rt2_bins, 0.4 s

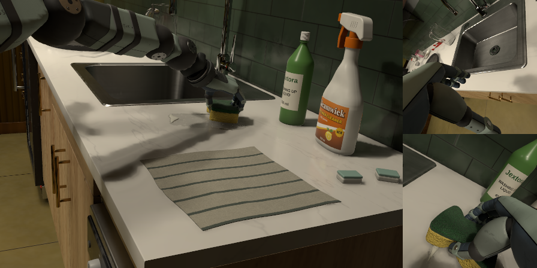R 767 -428 935, 42 5 -91, 52 -83 19, 38, tips 13 13 105, 17 64 105, 3 63 106, -10 67 102. L 561 -51 1177, 0 0 -100, -100 0 0, 81, tips 13 10 103, 18 -89 104, 3 -89 105, -11 -90 102. Camera -187 -701 1212, 89 30 -33, 35 -94 8

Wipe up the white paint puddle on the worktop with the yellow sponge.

0 125 134 123 128 128 128 183 128 128 128 128 128 128 128 128 128 128 128 128 128 128 128 128 128 128 0 128 128 128 128 128 128 128 128 128 128 128 128
